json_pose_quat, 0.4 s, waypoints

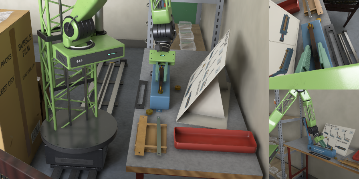R 734 47 74, 55 -45 -71, -63 -78 0, 24. Base. Camera 1802 -841 757, -72 51 -46, 57 82 2
{"arm": {"position": [0.734, 0.047, 0.074], "rotation": [0.130, 0.870, -0.309, 0.361], "gripper": 0.024}, "base": [0.000, 0.000, 0.000]}

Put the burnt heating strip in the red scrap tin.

{"arm": {"gripper": 0.000}}
